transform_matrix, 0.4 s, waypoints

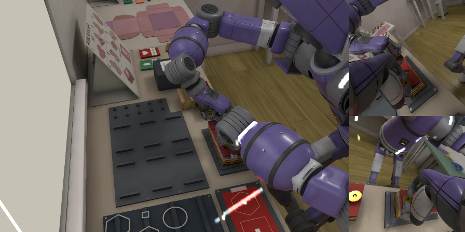R 414 -65 51, -2 0 -100, -87 49 2, 6, tips 17 32 106, 19 61 108, 6 44 64, -10 41 57. L 418 66 52, -1 -3 -100, 16 99 -3, 6, tips 19 -31 106, 18 -61 108, 7 -44 65, -10 -42 57. Base. Camera 666 669 717, -12 -77 -63, -98 21 -7
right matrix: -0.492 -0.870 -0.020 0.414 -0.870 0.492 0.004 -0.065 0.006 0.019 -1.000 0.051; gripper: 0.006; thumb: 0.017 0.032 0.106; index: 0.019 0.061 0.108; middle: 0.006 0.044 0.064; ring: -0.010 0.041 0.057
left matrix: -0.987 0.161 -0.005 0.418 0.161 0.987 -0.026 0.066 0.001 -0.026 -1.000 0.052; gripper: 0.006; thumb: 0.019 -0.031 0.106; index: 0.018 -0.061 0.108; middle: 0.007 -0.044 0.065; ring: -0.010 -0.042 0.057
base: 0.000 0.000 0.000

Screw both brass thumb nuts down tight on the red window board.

right matrix: -0.825 -0.565 -0.007 0.415 -0.565 0.825 0.011 -0.066 -0.001 0.013 -1.000 0.051; gripper: 0.000; thumb: 0.019 0.042 0.101; index: 0.020 0.050 0.103; middle: 0.006 0.044 0.063; ring: -0.010 0.043 0.056
left matrix: -0.816 0.578 -0.008 0.417 0.578 0.816 -0.017 0.066 -0.003 -0.018 -1.000 0.051; gripper: 0.000; thumb: 0.019 -0.042 0.101; index: 0.020 -0.050 0.102; middle: 0.007 -0.045 0.063; ring: -0.010 -0.043 0.056
